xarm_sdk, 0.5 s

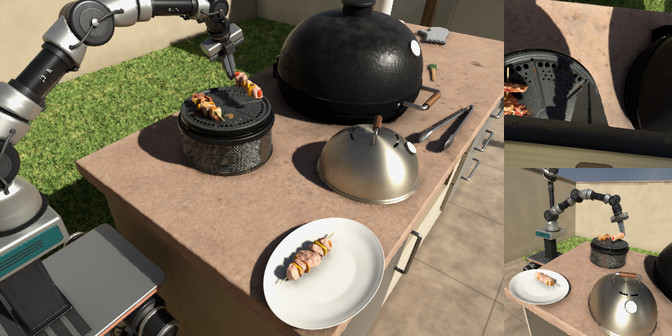R 779 14 237, 38 15 -91, 90 -26 34, 2. Camera -65 -810 743, 60 52 -61, 65 -76 -1
arm.set_servo_cartesian([778.7, 13.6, 236.9, 159.7, -13.6, 78.8])
arm.set_gripper_position(14)

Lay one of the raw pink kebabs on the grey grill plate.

arm.set_servo_cartesian([782.5, 23.9, 198.6, 159.4, -13.6, 78.7])
arm.set_gripper_position(1)
